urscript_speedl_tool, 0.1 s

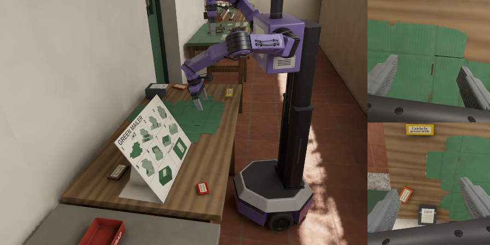R 142 358 1760, 0 100 0, 1 0 -100, 94. L 46 643 1369, 26 97 3, -33 12 -94, 94. Base. Camera 781, -4 48 88, 100 8 0

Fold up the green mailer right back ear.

speedl(in_tool([0.000, 0.000, 0.000, 0.00, 0.00, 0.00]), a=5) # right
rq_move(0) # right
speedl(in_tool([0.033, 0.141, 0.104, -0.13, -0.39, -0.17]), a=5) # left
rq_move(0) # left
set_base([0.000, 0.000, 0.00])
